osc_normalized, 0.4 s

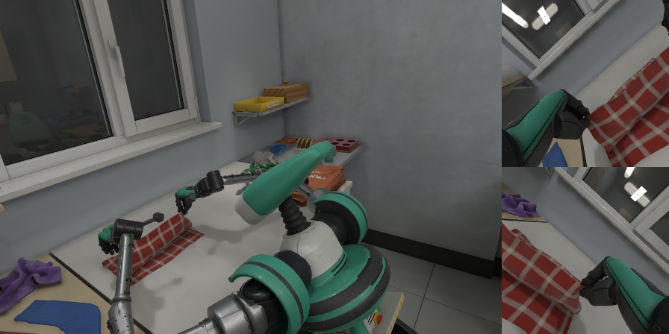R 682 9 889, 36 6 -93, 92 16 36, 0, tips 13 44 124, 21 50 126, 5 52 126, -13 47 122, -28 49 110. L 667 279 890, 36 -4 -93, -92 14 -36, 0, tips 15 -51 120, 21 -57 126, 4 -51 124, -13 -49 122, -27 -51 110. Base. Camera -220 649 1442, 60 -72 -35, -79 -61 -9

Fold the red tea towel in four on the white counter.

[0.196, 0.003, 0.256, 0.022, -0.116, 0.036, 1.00, 0.000, 0.000, 0.000, 0.000, 0.000, 0.000, 0.000, 0.000, 0.000, 0.000, 0.000, 0.000, 0.000, 0.000, 0.000, 0.206, 0.006, 0.253, -0.009, -0.117, -0.004, 1.00, 0.000, 0.000, 0.000, 0.000, 0.000, 0.000, 0.000, 0.000, 0.000, 0.000, 0.000, 0.000, 0.000, 0.000, 0.000, 0.000, 0.000, 0.000]
